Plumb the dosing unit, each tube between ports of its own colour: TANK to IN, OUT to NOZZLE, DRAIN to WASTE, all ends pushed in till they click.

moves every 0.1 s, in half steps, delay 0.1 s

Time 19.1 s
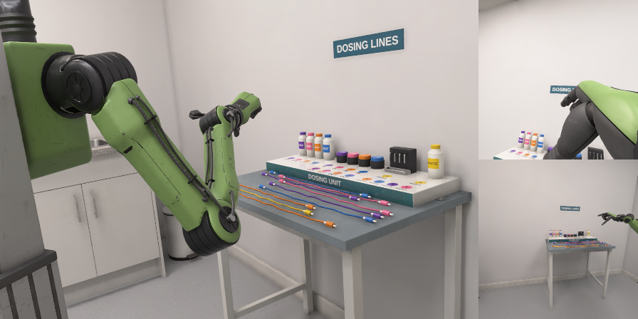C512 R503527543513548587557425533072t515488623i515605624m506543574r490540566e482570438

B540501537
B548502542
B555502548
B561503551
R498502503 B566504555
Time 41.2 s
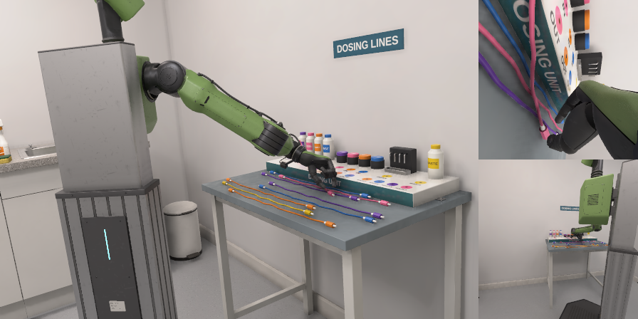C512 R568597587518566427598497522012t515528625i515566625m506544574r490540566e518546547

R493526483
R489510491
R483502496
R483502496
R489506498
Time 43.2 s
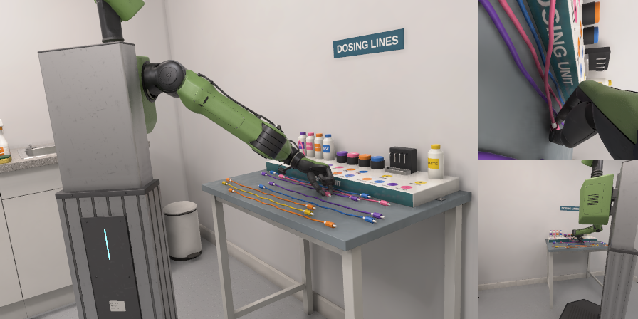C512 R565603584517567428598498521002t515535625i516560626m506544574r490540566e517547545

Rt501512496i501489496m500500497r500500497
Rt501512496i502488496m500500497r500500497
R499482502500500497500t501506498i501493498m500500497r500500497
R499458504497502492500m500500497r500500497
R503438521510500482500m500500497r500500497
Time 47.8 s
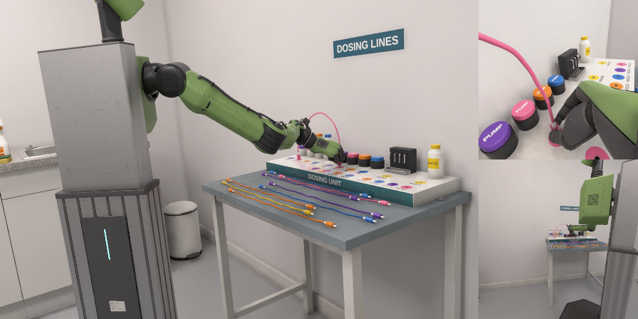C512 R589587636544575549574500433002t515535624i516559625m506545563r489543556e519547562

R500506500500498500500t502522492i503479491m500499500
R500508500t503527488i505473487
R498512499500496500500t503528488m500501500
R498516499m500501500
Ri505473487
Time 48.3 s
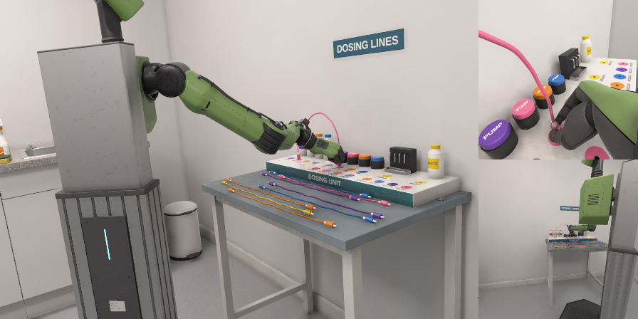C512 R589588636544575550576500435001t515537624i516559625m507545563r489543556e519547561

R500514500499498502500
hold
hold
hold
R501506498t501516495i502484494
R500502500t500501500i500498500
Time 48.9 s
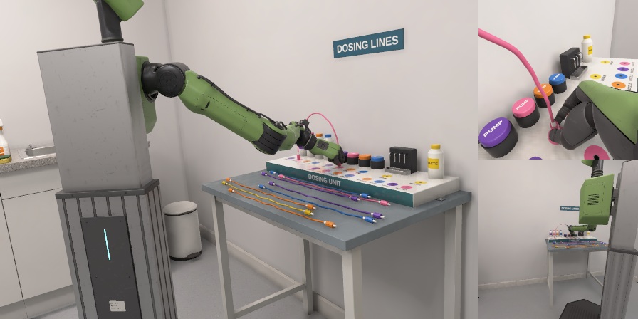C512 R588588636543575551576500435001t515536624i517559625m507545563r489543556e519547561

R500500500t500499500i500501500
R500498500500502500500t500498500i499503500
R498492499500504500500t500497499i500503499
R497486497500508500500t500497500i500503500
R495480496500512500500i500502500
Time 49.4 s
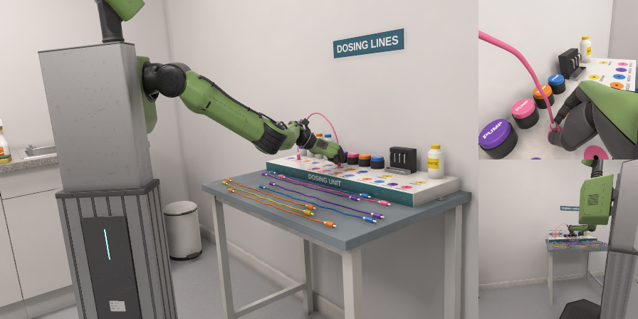C512 R588587635545575549574500433006t515533624i517563625m507545563r489543556e519547561

R495482496500512500500t500497500i499501500m500499504r500498504
R496488499m500498507r501497506
R497496500500502500500t500498500i499501500m500498507r500498508
Rr500499506
Ri499500500m500499503r500500504
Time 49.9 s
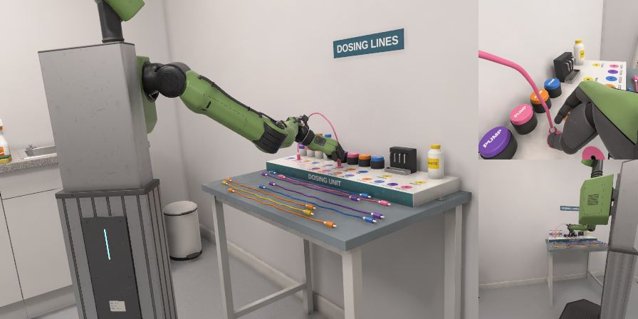C512 R587584635547575547571500429009t515529624i516565625m507543570r490540563e519546562

R500500500t500504500i499497500m500501504r500500503
R503500503500498500500t500505500i500496500
R506500505i500496500
R506498505500498500500t500504500i501496500
Rt500504500i500496500
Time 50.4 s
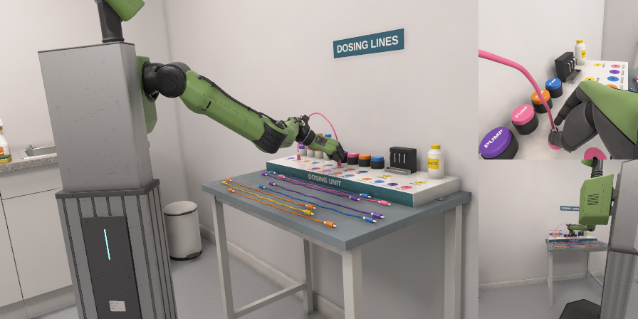C512 R588584636546575547571500430003t515534624i516560625m507544574r490540566e519546563

Rt500504500i500496500
Rt500504500i500496500
Rt500504500i501495500
Rt500500499i500497500
R503502500t501513495i502487495m500500499r500500499
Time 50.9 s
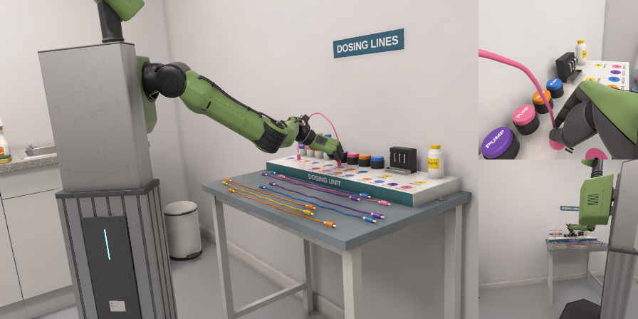C512 R589584636546575547572500430000t515537625i516556626m507544574r490540566e519546563

R503504500t503526489i505475488m500500497r500500497
R503510500500498500500t504535483i507468481
R501514498500496500500i507468482m500500497r500500497
R501520496500496500500m500500497r500500497
R502528494499494502500m500500497
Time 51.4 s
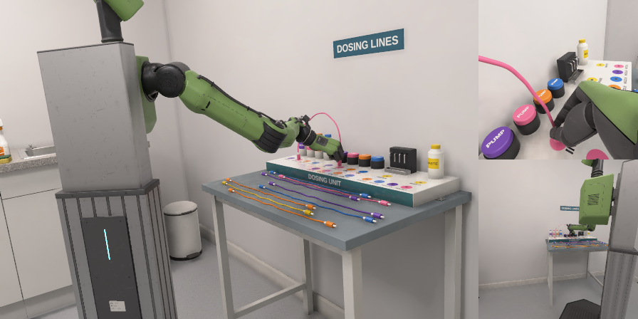C512 R589585636546574549573500432000t516540624i516554625m507544570r490540562e519546562

R504532493m500500497r500500497
R504536493497496503500
R504536495m500500497r500501497
R505528497497498503500
hold
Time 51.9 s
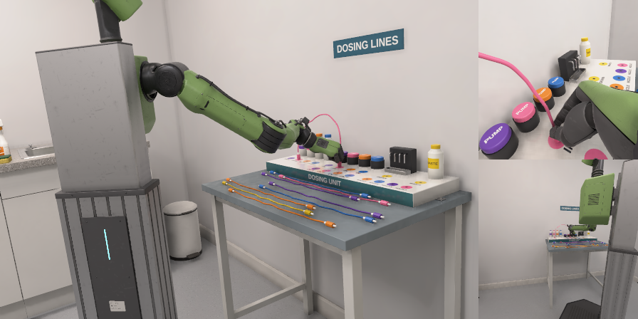C512 R589586635545574551575500434000t516540624i517554625m507544566r490541558e519546561

R505528497m500500497r500501498
hold
hold
R504512501497504503500t503528486i506472485
R502498504497508503500t501513494i502487493m500501503r500499504
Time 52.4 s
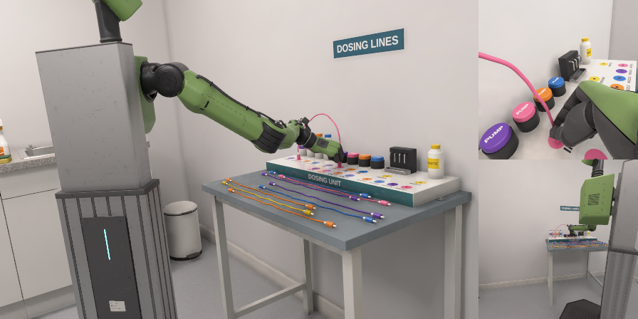C512 R589586635545574550575499434000t516540624i516554625m507544563r490542556e519546561

R502494504t500495499i500505499m499499509r500499505
R497494500499504502500t500489500i499511500r500499505
R491492492498502499500t500488501i499511501m500500504r500499506
R485492484500502497500i499509501m500500502r500499505
R480494477500502494500t499496501i499503501m500500502
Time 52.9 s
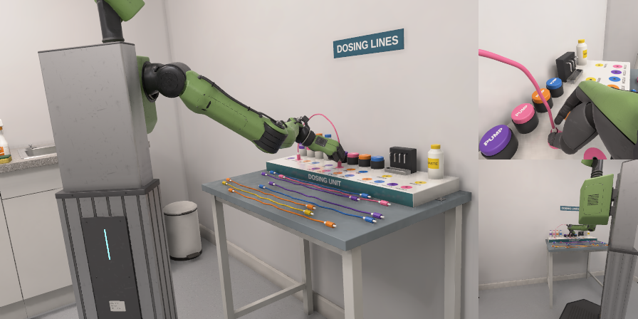C512 R587585634547575547572499431011t515528624i515565625m506544571r490540564e520546560

R474490472498502493500t500500501m500500502
R461482466497504492500t500501500i500499500m500500502
R448472468497500492500
R433470501495482493500
R426472539493460496500
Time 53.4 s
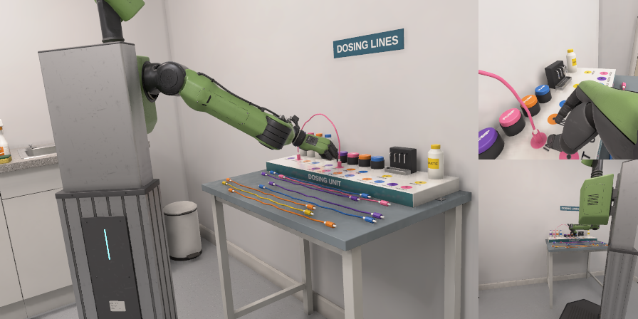C512 R576579628550572547574492433011t515528624i515565626m506544574r490540566e522541550

R422474562491446498500
R421476567491444498500
R421478564493444496500
R423482558493448496500
R437486546495458496500
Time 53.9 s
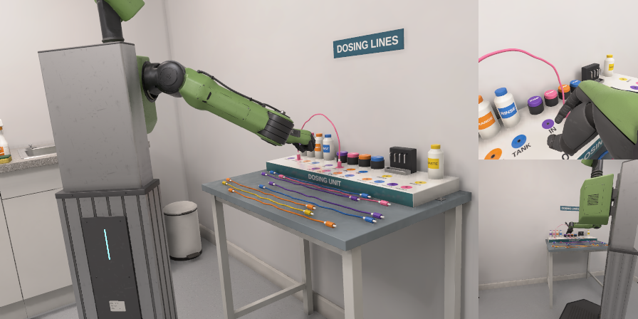C512 R556573644527575560596486475011t515528624i515565626m506544574r490540566e523539548

R454490535497470497500
R476494519498484499500
R491498508
hold
R500502500500500500500
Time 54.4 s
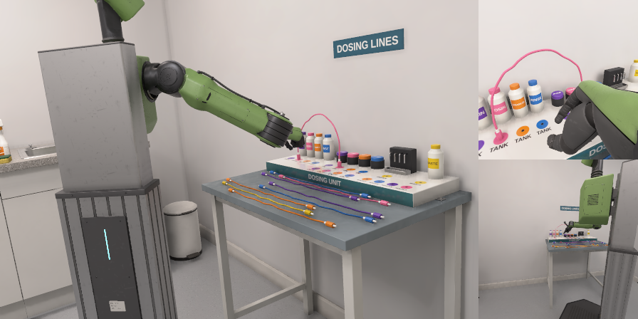C512 R549572649520576562598484489011t515528624i515565626m506544574r490540566e522540548

B499500500
B492500501
B482500502
R498498496 B476500504
B482500503
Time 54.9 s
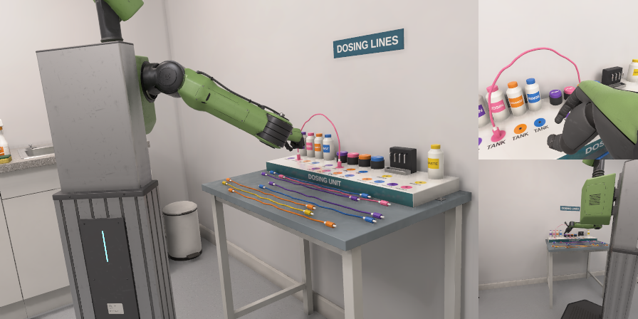C512 R548572644519576562598484489011t515528624i515565626m506544574r490540566e521540543

hold
hold
R499508507 B500500500
R488514487497492500500
R472526465493482499500
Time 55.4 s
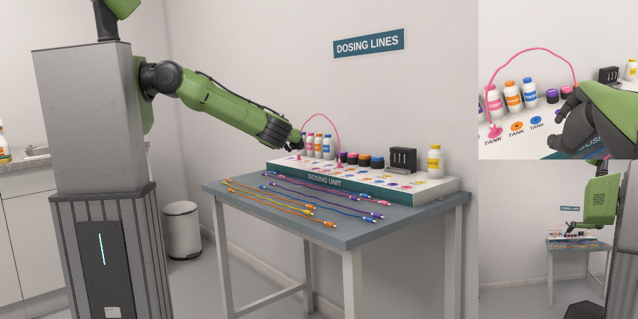C512 R546573642518576562598484491011t515528624i515565626m506544574r490540566e522539540

R456546448486472501500
R442560441480462504500
R435564440475458510500
R433562446473458513500
R447562464479462518500
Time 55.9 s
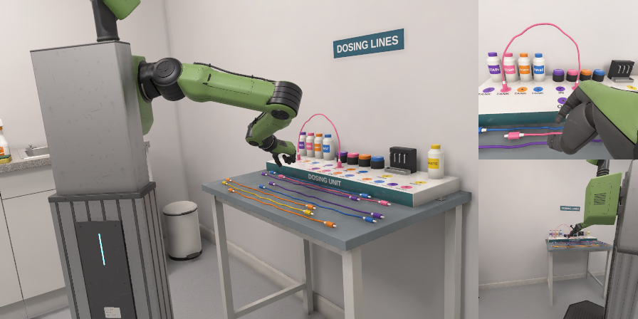C512 R532587627496586550596490524011t515528624i515565626m506544574r490540566e531513536

R468558482487468521500
R487546497498474520500
R495532503504482517500
R497514503505490510500
R499504502
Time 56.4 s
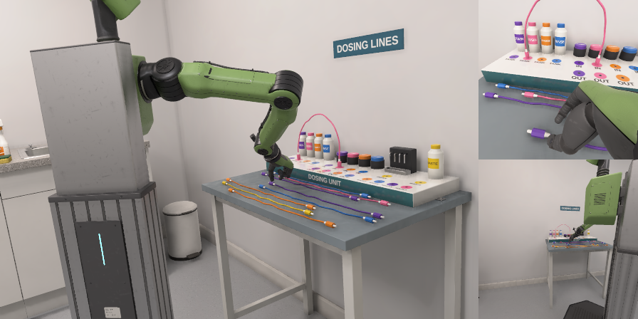C512 R526597625474585545590504544011t515528624i515565626m506544574r490540566e531512535

hold
hold
R498508506506496500500
R494516513513490501500
R488520519517488502500
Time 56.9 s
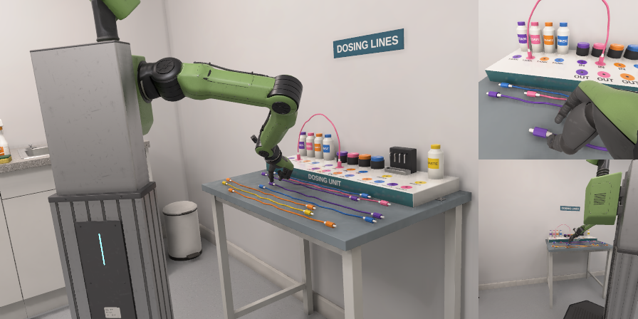C512 R526599627472583548588503547011t515528624i515565626m506544574r490540566e528519531

R486518522517488502500
R487520518514494502500
R491520511508498499500
R495514506
hold
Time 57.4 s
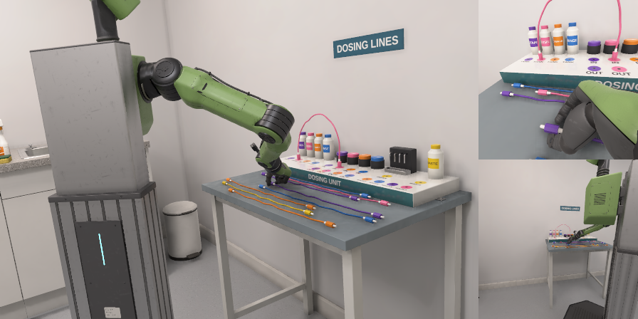C512 R523602631469578554585498552010t517529624i515565625m506544574r490540566e520534525

hold
Rt497498501
Rt498502500i500496500
R501504498t498503500i500496500
R501502498t498504500i500495500
Rt498504500i500495500
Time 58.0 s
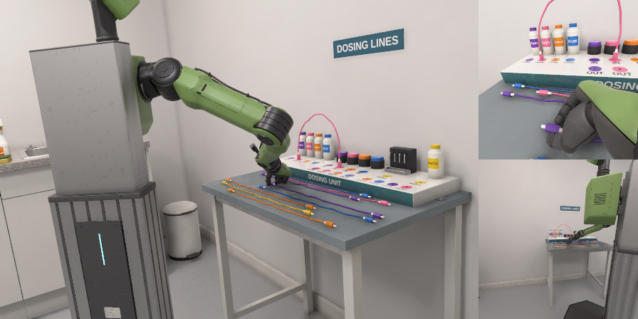C512 R523602631469578554585498552008t517530624i516562626m506544574r490540566e520534525

Rt498504500i500495500
R501502498t498505500i500495500
Rt498501499i500498499
Rt499507497i501492497m500500499r500500499
Rt500513495i503486494m500500497r500500497
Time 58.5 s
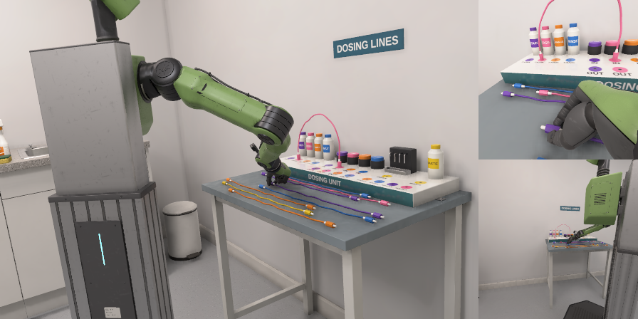C512 R523602631469578554585498552003t517533625i516559626m506544574r490540566e520534525

Rt500518494i503483494
Rm500500497r500500497
R500498500m500500497r500500497
R503478500496500502500m500500497
R503456505493500499500t500514496i502486495m500500497r500500497
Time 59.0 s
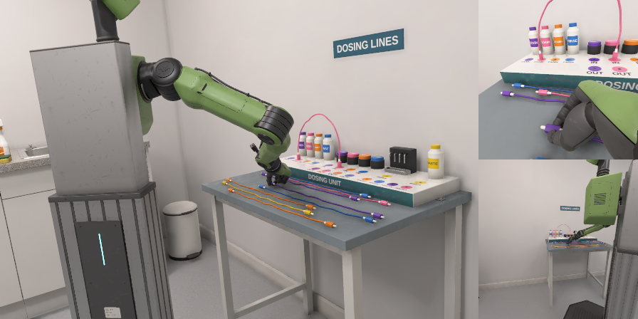C512 R523602631469578554586499552001t516534624i516558626m506544570r490540561e522531526

R502442528494494479500t500508498i501491497m500500497r500501497
R503438551499488459500t500507498i501493497m500500497
R508438560501484448500m500500497r500501498
R510444562498484445500m500500497r500501498
R511456560495482445500t501509497i502491497
